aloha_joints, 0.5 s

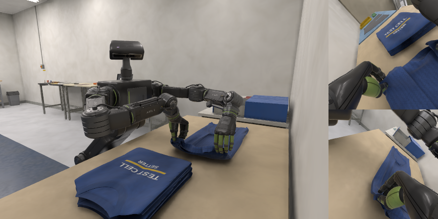R joints 82 42 -79 117 98 -62 -18, 372 -40 877, -1 0 -100, 0 100 0, 1, tips 14 33 124, 21 49 125, 2 49 125, -13 48 122, -27 49 110. L joints 89 4 -87 42 -62 70 123, 588 -44 876, -1 0 -100, 0 100 0, 2, tips 17 -43 122, 21 -60 126, 4 -59 126, -13 -52 122, -28 -54 109. Torso joints 311. Base. Camera 796 -798 1202, -53 82 -21, 84 54 0
[1.561, 0.077, -1.523, 0.736, -1.081, 1.217, 2.141, 0.02, 0.017, -0.043, 0.122, 0.021, -0.060, 0.126, 0.004, -0.059, 0.126, -0.013, -0.052, 0.122, -0.028, -0.054, 0.109, 1.424, 0.737, -1.381, 2.038, 1.716, -1.082, -0.321, 0.01, 0.014, 0.033, 0.124, 0.021, 0.049, 0.125, 0.002, 0.049, 0.125, -0.013, 0.048, 0.122, -0.027, 0.049, 0.110, 0.311, 0.000, 0.000, 0.000]

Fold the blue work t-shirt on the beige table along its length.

[1.573, 0.099, -1.519, 0.754, -1.077, 1.232, 2.145, 0.00, 0.019, -0.068, 0.110, 0.020, -0.041, 0.118, 0.004, -0.047, 0.121, -0.013, -0.052, 0.122, -0.028, -0.053, 0.109, 1.442, 0.708, -1.374, 2.032, 1.717, -1.092, -0.290, 0.00, 0.019, 0.068, 0.109, 0.019, 0.030, 0.116, 0.004, 0.040, 0.120, -0.013, 0.047, 0.122, -0.027, 0.050, 0.110, 0.311, 0.000, 0.000, 0.000]
